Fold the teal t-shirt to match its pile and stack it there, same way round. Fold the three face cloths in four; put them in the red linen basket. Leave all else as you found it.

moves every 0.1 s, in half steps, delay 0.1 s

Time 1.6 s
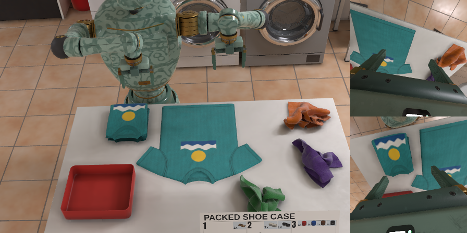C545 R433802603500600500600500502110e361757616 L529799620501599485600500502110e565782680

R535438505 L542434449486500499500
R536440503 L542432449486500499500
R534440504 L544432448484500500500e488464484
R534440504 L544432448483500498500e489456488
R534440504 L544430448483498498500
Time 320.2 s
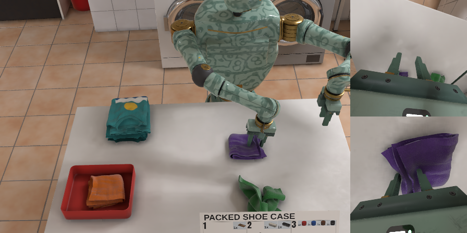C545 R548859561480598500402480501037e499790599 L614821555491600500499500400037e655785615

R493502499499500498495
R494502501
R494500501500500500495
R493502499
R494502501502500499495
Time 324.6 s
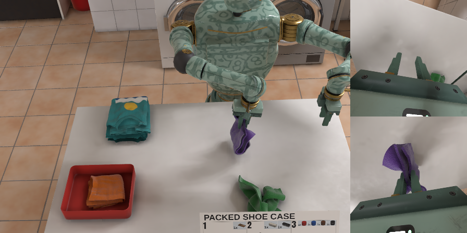C545 R535831561483598500402483501012e482771599 L614821555491600500499500400037e655785615

hold
hold
hold
hold
hold
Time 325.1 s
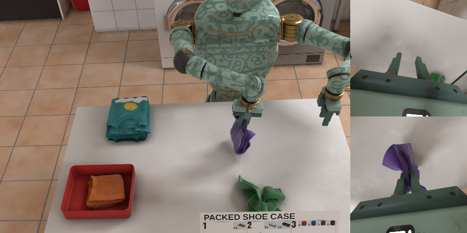C545 R535831561483598500402483501012e482771599 L614821555491600500499500400037e655785615

hold
hold
hold
hold
hold
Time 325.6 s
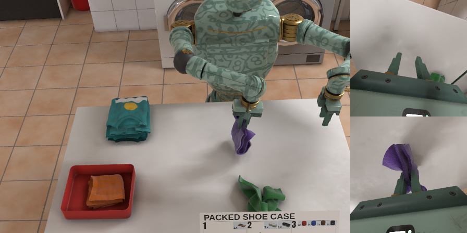C545 R535831561483598500402483501012e482771599 L614821555491600500499500400037e655785615

hold
hold
hold
R475478500497498499500
R452460497493498499500
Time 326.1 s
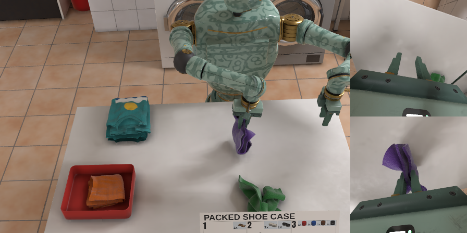C545 R534831561483598500402483501012e482771599 L614821555491600500499500400037e655785615

R440452495490498499500
R441452497491498500500
R442452496493498499500
R444454495493500499500
R442454496491500500500
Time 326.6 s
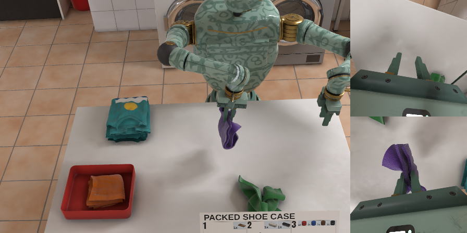C545 R517817560484598490401484501012e464761603 L614821555491600500499500400037e655785615

R448456497491498500500
R468472500
hold
hold
hold
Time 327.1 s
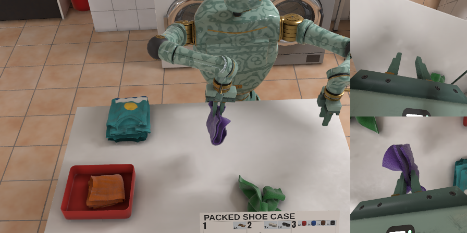C545 R510811559484598487401484501012e458758607 L614821555491600500499500400037e655785615

hold
B501496500
B502488500
R497500499499500498500 B503478501
B504468501
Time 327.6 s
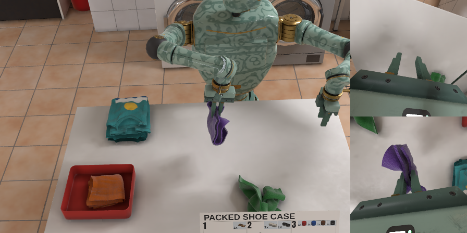C545 R507811559484598487401484501012e456758606 L611821554491600500499500400037e652785614

B505458501
B506451500
B507445501
B508440501
B508436501
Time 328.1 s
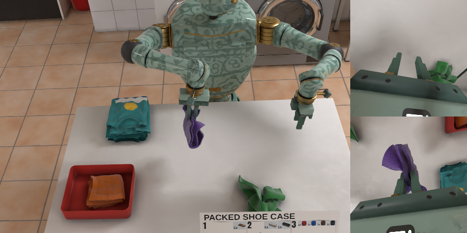C545 R481811556485598486401485501012e432758604 L586821552491600500499500400037e629785612

B509434501
B509433501
B508434501
B508438501
B508442501
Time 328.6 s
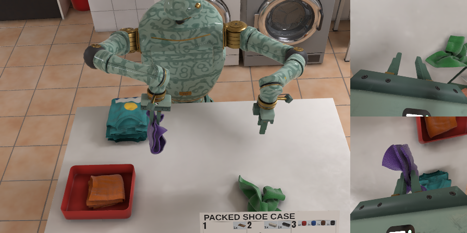C545 R445811552485598486401485500012e396758600 L550821549491600500500500400037e593785609

B507448501
B506455500
B505463500
B503473500
B502483500
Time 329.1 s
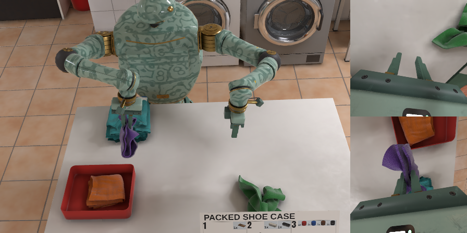C545 R420811549485598486401485500012e369758596 L525820546491600500500500400037e567785606

B501492500
hold
hold
hold
hold
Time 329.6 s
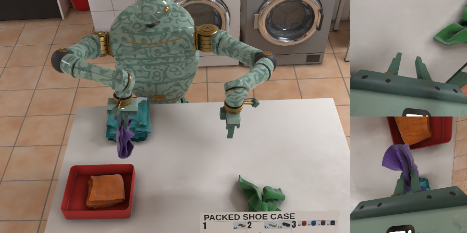C545 R418811549485598486401485500012e365758596 L522821546491600500500500400037e562785606

hold
hold
R481500479497500499500
R462500457
R453502449496502500500
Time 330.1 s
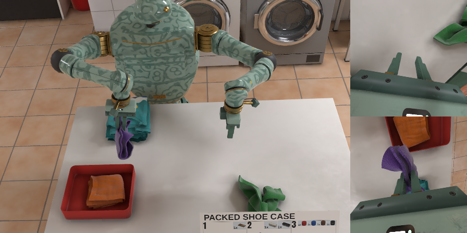C545 R415811546485598485401485500012e364758596 L522821546491600500500500400037e562785606

R454502448493502499500
R455500449
R455500449495500498500
R455500449495502498500
R455500449495502498500
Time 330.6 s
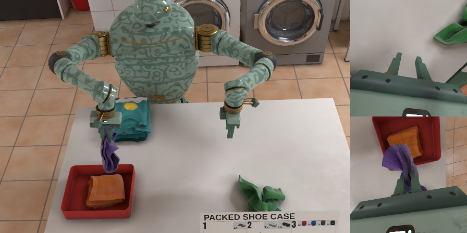C545 R402812532486597482401486502012e361761596 L522821546491600500500500400037e562785606

R455502449493500499500
R456504451
R462516462498502501500
R470530471503502501500
R472538475504502500500
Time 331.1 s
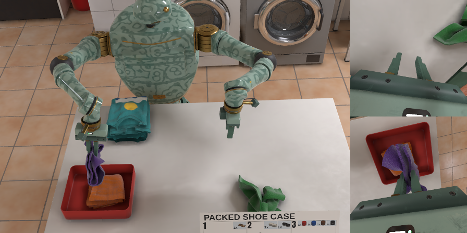C545 R390815519485597480401486504012e362765594 L522821546491600500500500400037e562785606

R473538476506502499500
R474538478
R475534480504500500500
R484520488
R495506496
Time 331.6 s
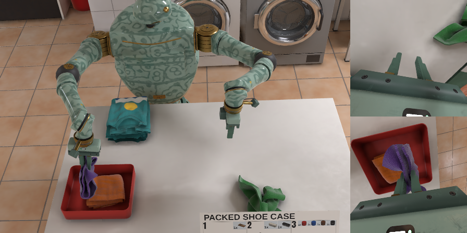C545 R383825513486598485401486504012e367772590 L522821546491600500500500400037e562785606

hold
hold
hold
hold
R501498502500502500500
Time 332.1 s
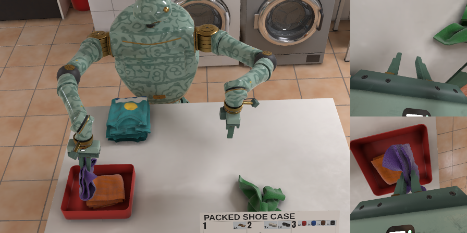C545 R383825513486598485401486504012e368773590 L522821546491600500500500400037e562785606

R504510502501502502500
R505522502502500503500
R507526501502500503500
R507526501502502503500
R513524502501502506500
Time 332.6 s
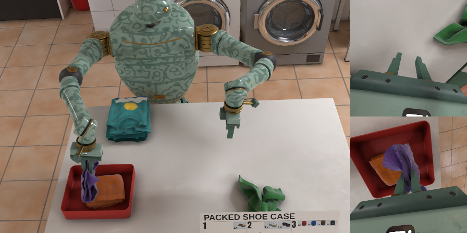C545 R384830513483598486401484504012e369775589 L522821546491600500500500400037e562785606

R519520501501500506500
R523518501
R524518502502500503500
R522518502501502506500
R522518502501500506500
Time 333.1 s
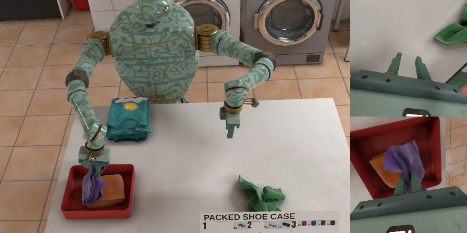C545 R390836513479597488402480504012e375779587 L522821546491600500500500400037e562785606

R520520503500500504500
R520524503500500504500
R519524501500500504500
R519524501500500504500
R520524503500500504500
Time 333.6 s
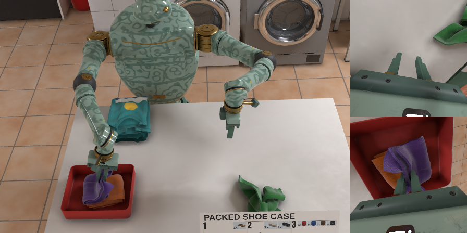C545 R396843513475596489403475504012e383784586 L522821546491600500500500400037e562785606

R519524501
R519526501500500504500
R517522502
R513512502499500503500
hold
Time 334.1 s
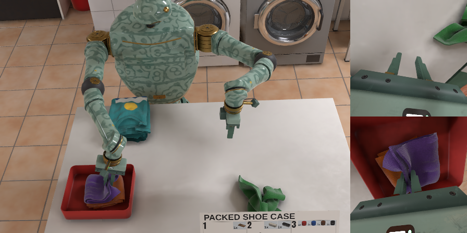C545 R400849513473596489404473504012e389788586 L522821546491600500500500400037e562785606

hold
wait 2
R503498501500500500510
R505498502500500500520
R510498501500500496500
R514496501498500492514
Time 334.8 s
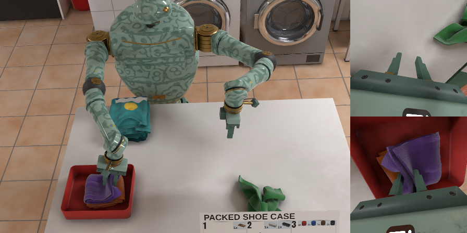C545 R401849513472596489404473504032e390788586 L522821546491600500500500400037e562785606

R514494501499502489500
R516492500499500487510
R513494499499500487500
R512492500499500487500
R508478502499500489500
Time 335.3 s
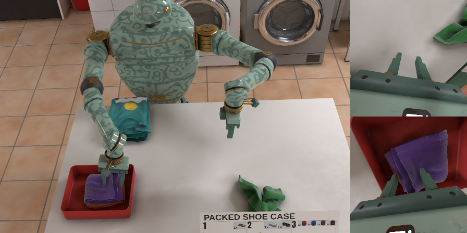C545 R405848512482598488402483504056e388787586 L522821546491600500500500400037e562785606

R508462502499500494500
R507454501498500497500
R505452502497498495492
R491448500492498493500
R477444499485500494491
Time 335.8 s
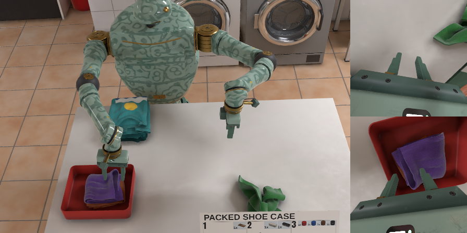C545 R407839512489598487401489504049e384782586 L522821546491600500500500400037e562785606

R469442499484500493500
R472446500485498494500
R482466501491498496500
hold
hold
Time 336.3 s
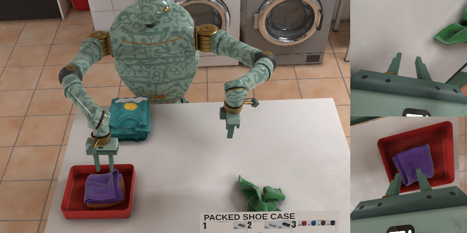C545 R401826512494596474400495504040e369774589 L522820546491600500500500400037e562785606

R500500500
hold
B500505500
B500513500
B501522499
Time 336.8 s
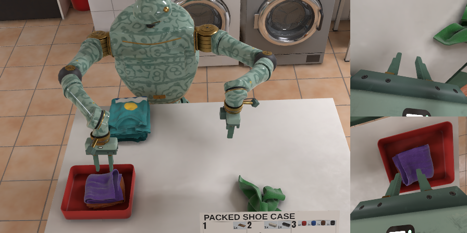C545 R401826512495597474400495504040e370774589 L522820546491600500500500400037e563785606

B501531499
B501539499
B501545499
B502551498
B502557498
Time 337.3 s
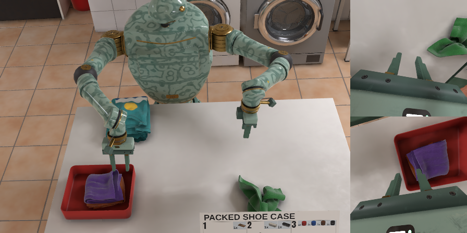C545 R419826511494597474400495504040e387774589 L540820545491600500500500400037e580785605

B502560498
B501562498
B501563498
B502562498
B502560499
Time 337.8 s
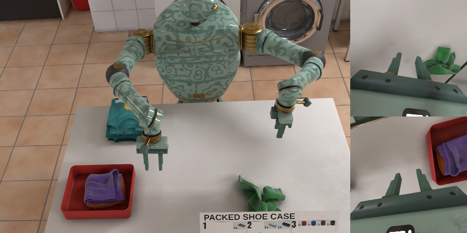C545 R451826510494597474400495505040e419774588 L572820542491600500499500400037e613785602

B502557499
B501553498
B501547498
B501540499
B501532500
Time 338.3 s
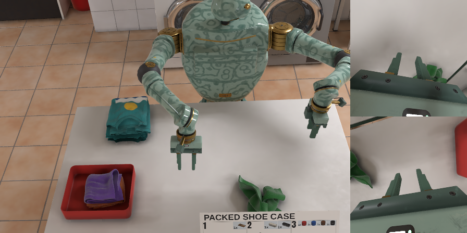C545 R480826508494596475400495506040e449774587 L601821540491600500498500400037e642785600

B501524500
B501515499
hold
hold
hold
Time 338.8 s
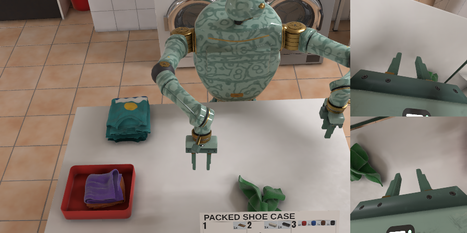C545 R491826508494597475400495506040e460774586 L612821539491600500498500400037e653785598

hold
hold
hold
hold
R507500505500512496500 L487502493498500501500
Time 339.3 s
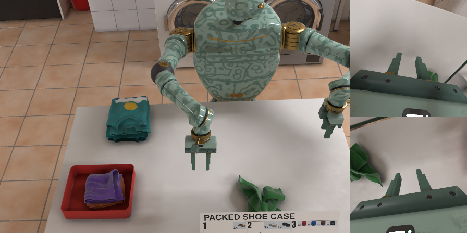C545 R490826508494597475400495506040e460774586 L612821539491600500498500400037e653785598

R516502507500526491500 L476508486497498502500
R518504508501530490500 L472510484497498502500
R521504509501530490500 L474510483497498502500
R521504509501530490500 L474508483494498501500
R519504510501528490500 L472508484494496501500
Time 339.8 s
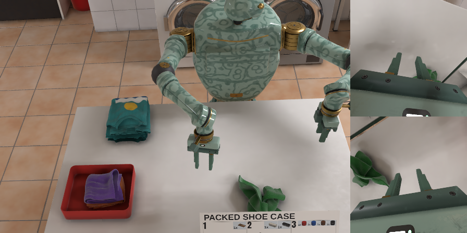C545 R494827509495597476404502526040e461775585 L606823535490599498499498400037e650786595

R518504508500528491500 L472508484495498503500
R518504508500530491500 L471510482495498503500
R521502509500530488500 L472510484497498502500
R519502510500528488500 L472508484497498502503
R518504508501528490500 L472508484495498503500
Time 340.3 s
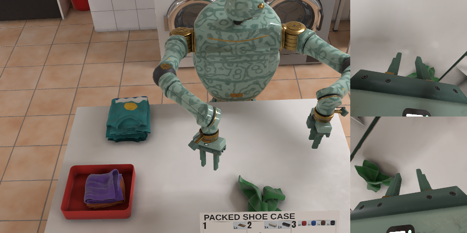C545 R500828511498597477415511552040e462776585 L599826530488599493502494400037e645788592

R518504508501530490500 L472508484495498503500
R520504507500530491500 L474508483496498500500
R518504508500528491500 L474508483496496500500
R518504508501528490500 L472508484495496503500
R519502510501530490500 L471508482495498503500
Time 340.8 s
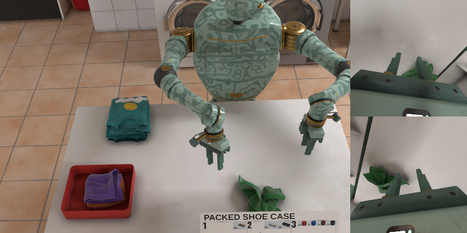C545 R505830513501597477434518573040e462778584 L591828525487599489504490401040e640790588

R521502509501530490500 L472510484495498503500
R518504508501528490500 L472510484
R518508508499528489500 L476510482497498502500
R520512507499530489500 L476512482497498502500
R520514507501530490500 L478512482496498500500
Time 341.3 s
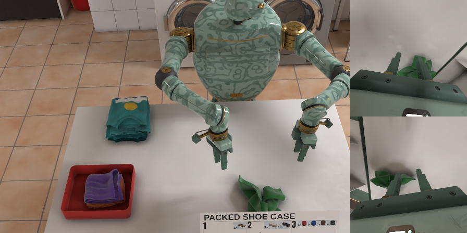C545 R510831515504597477459523588040e463780584 L584831520485598486506487401040e634793585

R522514506501530490500 L478514482496496500500
R522512506501530490500 L479514484497496502500
R520514507501530490500 L478512482497498502500
R519514505500530491500 L478512482497498502500
R519514505500530491500 L477514483497498502500
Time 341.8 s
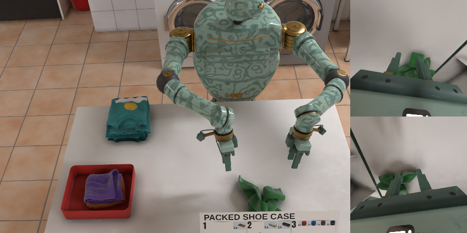C545 R516836516506597476489525596040e465784583 L578835515484597483509484402040e628795583

R520514507501530490500 L478514482497498502500
R520512507501530490500 L478514482497496502500
R519512505500530491500 L478512482
R520514507500530491500 L478512482496498500500
R520514507501530490500 L478512482496498500500
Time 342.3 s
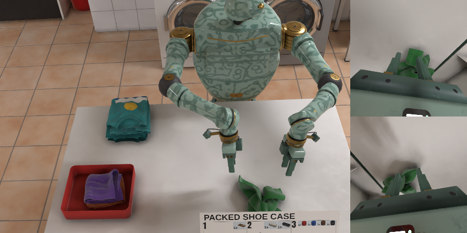C545 R522840517507596474522524595040e467788583 L571840509483596480512482402040e619797580

R519514505501530490500 L478514482497498502500
R519514505500532491500 L478514482497498502500
R520512507499532489500 L478512482497496502500
R520512507500530488500 L479512484
R519514505501526490500 L479512484496498500500
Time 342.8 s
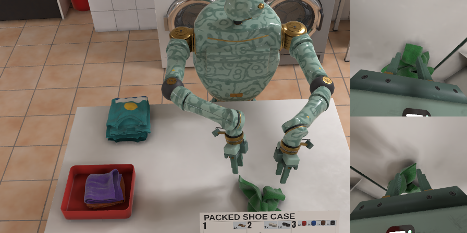C545 R527844518508596472548521585040e469792582 L566844505483596477514479403040e613799579

R511508503500516496500 L487508489
hold
L499498503500500500500
R501498502500500500500
R503502498502500499497
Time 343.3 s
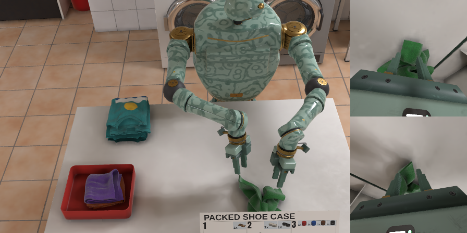C545 R530846519508595471560519578040e470794582 L563846502483595475515478404040e609799578

R516512488506500503500 L501510502502504495500
R530522476510500506500 L502520503506508490500
R533524472511502507500 L504524502505508488500
R530524476511502507500 L502520503503508489500
R522526483507500505500 L502522503502506492500
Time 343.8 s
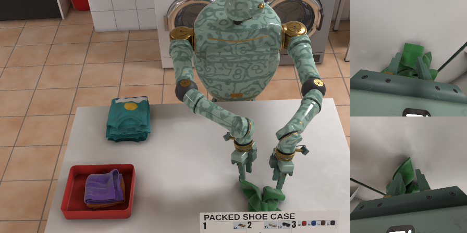C545 R535850514505597477560515579037e485794582 L563850503487597479510480403040e605800578

R509538495 L499530503
R497540502 L501532502
R491528505 L498524501
R492512507 L500514500
R491508508 L501510502
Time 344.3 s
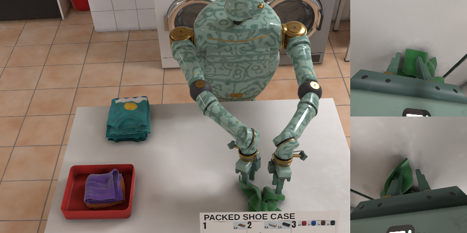C545 R536859513503598481559514579037e496798584 L564857503490598480506481402040e602803578

R491508508 L499510503
hold
L500500500502500499500
hold
hold
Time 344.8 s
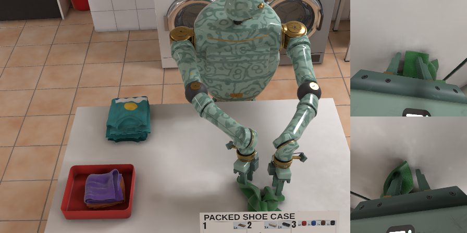C545 R535860514503598480559514579037e491799583 L564859503491598481506481402040e601804578

hold
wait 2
L499500503
R500502500
hold
R500502500500500500496 L500502500500500500495
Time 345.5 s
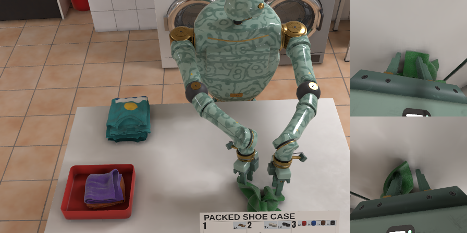C545 R535860514503598481559514579037e492799583 L564859503491598481506481402040e601804578

R497504499 L499502498
R496502498498500501496 L501502497500500500496
R495502496 L500500496
R494502494498500501496 L500500496500500500494
R494504494 L500500496
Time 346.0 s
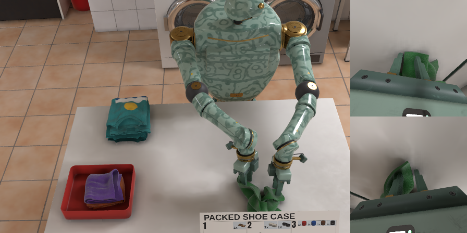C545 R535860514503598481560514579026e492799584 L564860503491598481506481402025e600804578

R497502495500500500494 L498500497500500500497
R494504494 L500500496
R496502493498500501497 L500500496500500500496
R496502493 L500500496
R497502495498500501495 L500502496500500500496
